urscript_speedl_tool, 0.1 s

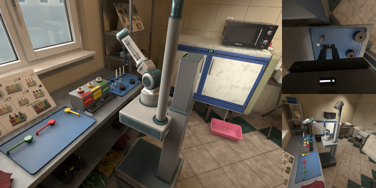R -122 543 1455, 2 100 6, 91 1 -41, 16. Base. Camera 1483, 2 52 85, 100 -5 0

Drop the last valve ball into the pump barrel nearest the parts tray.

speedl(in_tool([-0.238, -0.016, -0.060, 0.00, -0.05, -0.50]), a=5)
rq_move(255)
set_base([0.000, 0.000, 0.00])
